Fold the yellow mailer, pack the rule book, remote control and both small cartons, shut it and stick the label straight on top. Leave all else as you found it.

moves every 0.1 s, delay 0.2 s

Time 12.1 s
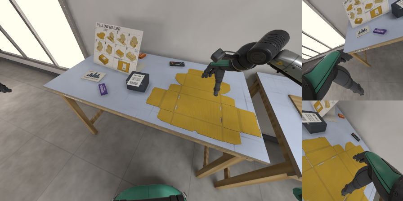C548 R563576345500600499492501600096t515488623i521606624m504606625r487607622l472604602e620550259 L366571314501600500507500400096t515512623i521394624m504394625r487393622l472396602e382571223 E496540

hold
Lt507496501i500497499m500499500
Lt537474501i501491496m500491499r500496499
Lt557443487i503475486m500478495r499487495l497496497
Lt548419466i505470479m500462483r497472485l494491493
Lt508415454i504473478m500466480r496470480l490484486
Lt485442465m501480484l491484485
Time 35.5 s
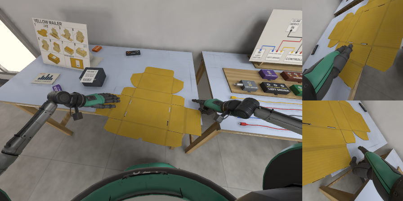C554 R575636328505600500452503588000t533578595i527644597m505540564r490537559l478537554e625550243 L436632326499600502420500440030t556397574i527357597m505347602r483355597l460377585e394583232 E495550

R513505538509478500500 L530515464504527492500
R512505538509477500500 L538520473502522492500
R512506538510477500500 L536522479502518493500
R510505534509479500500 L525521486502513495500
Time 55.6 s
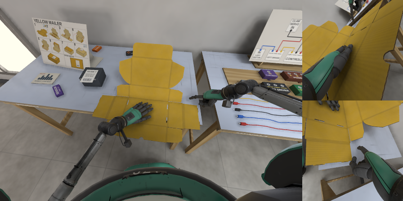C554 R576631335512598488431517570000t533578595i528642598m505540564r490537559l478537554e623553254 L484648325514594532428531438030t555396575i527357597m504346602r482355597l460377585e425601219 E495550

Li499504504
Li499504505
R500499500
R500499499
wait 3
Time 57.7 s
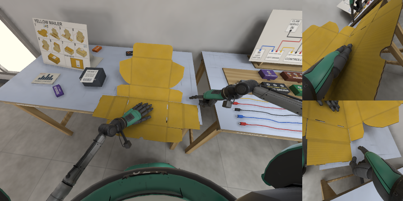C554 R577631334512598488431517570000t533578595i527643597m505540564r490537559l478537554e623552254 L485649325517593534429535439030t555395572i526355594m504345600r482355597l460377585e423600220 E495550

Lt501503505i501511511
L498514499i501511511m501505505
hold
Lt502504505i501511512
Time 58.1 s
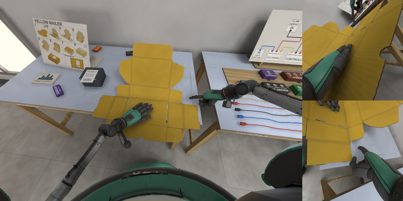C554 R577631334512598488431517570000t533578595i527643597m505540564r490537559l478537554e623552254 L485650325518592534429536439029t555395573i526355595m504345601r482355597l460377585e423600220 E495550

R500503506501496502500 Lt502504505i501511512m500505505
R502509521505485508500 L498515499t502504506i501512512
R503514536508475513500 L498516499i501511511m500505506
R500516542510471515500 Lt501504506m500505506
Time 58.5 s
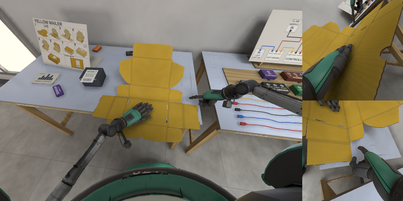C554 R577631335512599489429516569000t533578595i527643597m505540564r490537559l478537554e623553254 L485649325518592534429536439029t555395573i527355596m505346601r482355597l460377585e423600221 E495550

R493516541509471515500 Lt503504505i500512511m500505505
R482516536506472513500 Lm500505505
R474513528504474510500
R473507515502476507500 Lt503504504
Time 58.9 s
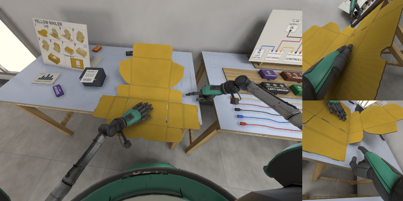C554 R575637351493600502408493538000t533578595i527643597m505540564r490537559l478537554e611569265 L485649326519592535429537440029t556396574i527356597m505347602r482355597l460377585e423600221 E495550

R479500499501481504500 Lt503505505
R485494481 Lt502505506i500512512
R488490467500500498500 Lm499504505
R484487463500507495500 Lt504505506
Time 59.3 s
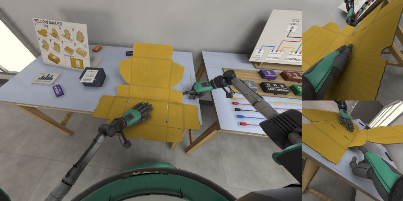C554 R564639357480598501402480505000t533578595i527643597m505540564r490537559l478537554e596574280 L485649325519592534429537440029t556396573i527356596m505347602r482355597l460377585e423600221 E495550

R476487467499511494500i502501499e533488461
R467493473499516496500i503502498e525487469 Lt502504506
R462500480500519499500i504502498
R460506490500520501500i504501498 Lt502504505m499503503
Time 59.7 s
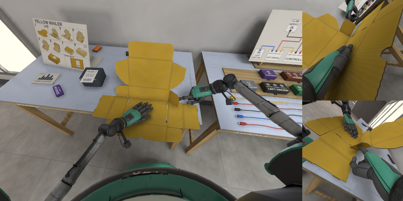C554 R557635343486599502402486512000t533578595i526643597m505540564r490537559l478537554e608572265 L485649326519592534430537439029t556396574i527357597m505347603r482355597l460377585e422600221 E495550

R461509504500519501500i502500498 Lt502504504i500511511
R468513520500514501500i499502496 Lt503505505
R481510525i496500499 Lt503506506
R502497509500499500500i493499502 Lt502505507i500512512
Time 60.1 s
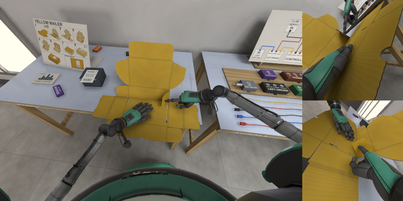C554 R542636338488599505409487539000t533578595i530644596m505540564r490537559l478537554e611572259 L485649326519592534429537440029t555396574i527356596m504347602r482355597l460377585e423600221 E495550

R520485493500493500500i492496506
R530484492500489500500i494495507 Lt501505507
R532490501500486500500i499495507
R532497509499485500500i504499501
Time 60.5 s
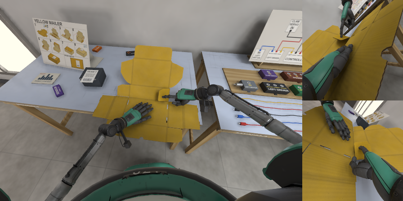C554 R541635341488599506409487540000t533578595i523644596m505540564r490537559l478537554e610573261 L485649325519592534430537440029t556396574i527356597m504347602r482355597l460377585e423600221 E495550

R533501512499485500500i505502497 Lt502505506
R537505510499489500500i504504495 Lt503505506m500502502
R537506506499493500500 L497517498t500504506i500512511
R523504503
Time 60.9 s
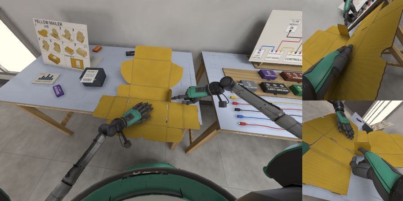C554 R554633343487599503403486521000t533578595i525640600m505540564r490537559l478537554e610571263 L485649326519592534430537439030t556397574i527357597m504347603r482355597l460377585e423600221 E495550

R508502502 Lt502505506
Li500511510
Lt500504506
hold
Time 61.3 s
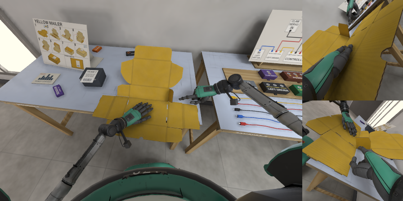C554 R564634344486599502402486514000t533578595i527643597m505540564r490537559l478537554e610571265 L485649326519592534430537439030t555397575i527357597m504347602r482355597l460377585e423600221 E495550

R500501502500499500500
R500501503 Lt499503506i500512511
R500502503500500500500 Lt498503506m500501502
hold
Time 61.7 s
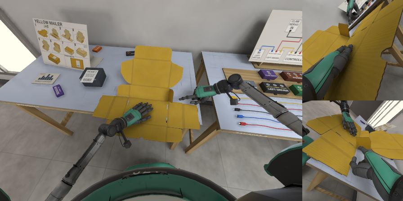C554 R564634344487599502402486514000t533578595i527643597m505540564r490537559l478537554e610571265 L485649326519592534430537439030t555397574i527357597m504347602r482355597l460377585e423600221 E495550

Lt497503506i500512512
Lt496503506m501501501
Lt495502506m501500500
Re498504499 Li501512511m501501501
Re493511497 Lm501501500
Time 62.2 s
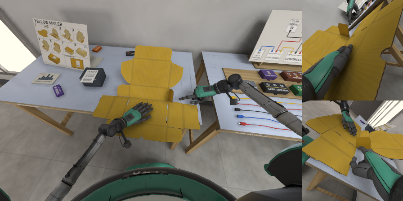C554 R564634345487599502402486514000t533578595i527643597m505540564r490537559l478537554e609571265 L485649325519592534429537440030t555396575i526357597m504346602r482355597l460377585e423600221 E495550

Re489517495
Re486519495 Lt496503505m501502501
Re484519496 Lm501502502
R500501497499501500500e486518492 L496515499t495502505m501503503
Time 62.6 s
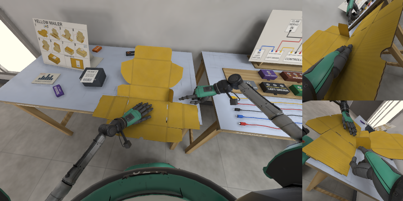C554 R564634345486599503402486514000t533578595i527643597m505540564r490537559l478537554e607575264 L485649325519592534429537440029t554396575i526357597m504347601r482355597l460377585e423600221 E495550

R501501475495508501500e502511470 L494508499496498508500t499503505
R502500451491515503500 L491500498496496508500t500503505i502512512m500503503
R503499437490519505500 L490493498496495507500t500503504
R502499434490519506500 L490487498497495505500t499502503i499510510m499500501
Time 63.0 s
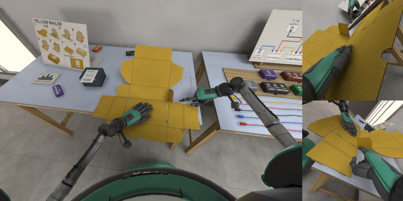C554 R564634337485599499403486522000t533578595i527643597m505540564r490537559l478537554e603582257 L484648325517593533430535438030t554397576i528357597m506348602r482355597l460377585e423600219 E495550

R500501435489518506500e505490431 L491483498495495504500t498497498m499498498
R499503437487517507500e493494435 L492480499492496504500t499496496i498506505m500498498
R497508442485514511500 L493476499481499504500t502497496i499494495
R494513447484511516500 L492472499471501505500i499490490m500499499
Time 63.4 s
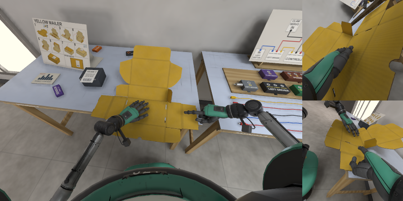C554 R565634310476597490414484549000t533578595i527643597m505540564r490537559l478537554e610578229 L480642324510595529433528432025t554398578i528367608m504348603r482355597l460377585e427601216 E495550

R492517450483509518500 L492471498465502506500i500490490
R492519452483508519500 L492471497464502507500t499499499e507498563
R493525458484503521500 L492471496464503506500t500500499e503491566
R493533466486499524500 L492473496465503506500e497483563
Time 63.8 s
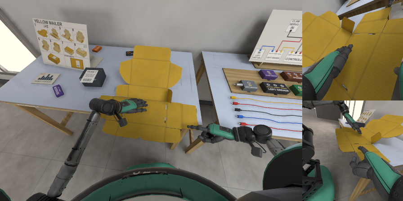C554 R562639287453585475428480566000t533578595i527643597m505540564r490537559l478537554e604577209 L477632321503599490431495428029t555396575i527357598m504347602r482355597l460377585e428602230 E495550

R488539475488497525500 L493483498469503505500t501500500e491480552
R480540481490497524500 L494495499476502504500e489481538
R464533490493498519500 L496507499486501502500e487488520
R449522499496500513500 L498511499e492494506
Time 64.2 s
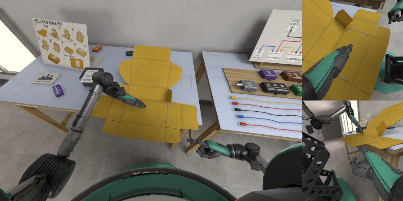C554 R556652273429558461436469571000t533578595i527643597m505540564r490537559l478537554e597584210 L473623318493585447430458442029t556396574i527356597m504347602r482355597l460377585e428596255 E495550

R439511505499502506500 L499509499
R436502507500503501500 L499503499
R435498508500504499500 Lm500501501
R440497508500504499500
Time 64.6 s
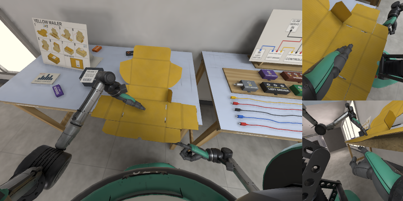C554 R535659273420543459442462572000t533578595i527643597m505540564r490537559l478537554e586594217 L473626318492580441430453446029t556396574i527356597m504347602r483355597l460377585e425593260 E495550

R462498506500503499500
R486499502 Lm500501502
R499500500 Lm499500501
Lr498501501
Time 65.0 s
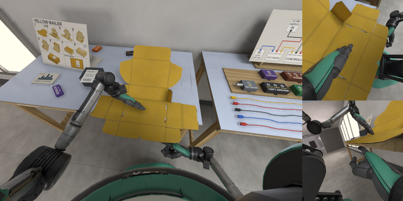C554 R515658276419544462445463575000t533578595i527643597m505540564r490537559l478537554e576597214 L472626318493581441430454446029t556396574i527356597m505347602r483355597l460377585e425593259 E495550

hold
L500501500m499499499
hold
R500499499 Lr499501502
Lm499500500
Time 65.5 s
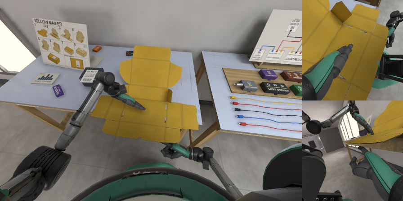C554 R514658276419544462445463575000t533578595i527643597m505540564r490537559l478537554e576597214 L472626318493581441430454445029t556396574i527356597m505346602r483355597l460377585e424593259 E495550

hold
Lm499501501r498501501
Lr498502502
L500504500m499501500
L500508500m499500499r498501501
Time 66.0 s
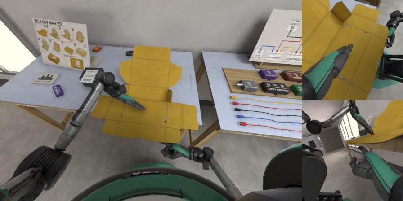C554 R514658276419544462445463575000t533578595i527643597m505540564r490537559l478537554e576597214 L472626318493581441430454445029t556396574i527356597m504347602r483355598l460377585e424593259 E495550

L500511499m499500500r498500499
L500512499
L501511499m499501500r496500499
Lr495500501
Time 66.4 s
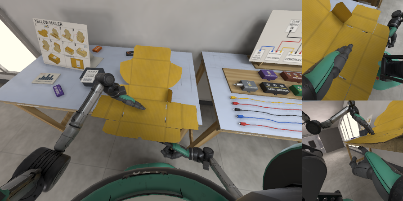C554 R515658276419544462445463575000t533578595i527643597m505540564r490537559l478537554e576597214 L473627319494583444430457444029t556396574i527356597m505346602r485355598l460377585e424594259 E495550

L501509499r494500500
Lm497499500r494501501
Lm496499499r493501501
R496492501500502500500 Lm496500501r493501501
